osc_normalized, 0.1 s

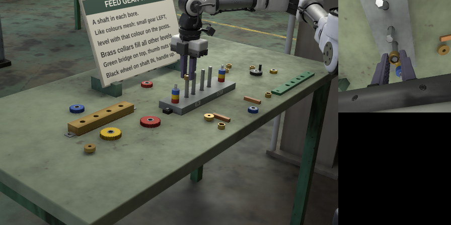R 705 53 920, 0 0 -100, -100 -1 0, 20. Base. Camera -115 1162 1411, 57 -71 -41, -77 -64 4

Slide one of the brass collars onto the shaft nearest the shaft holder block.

[0.004, 0.001, -0.084, 0.000, 0.000, 0.000, 0.74, 0.000, 0.000, 0.000]
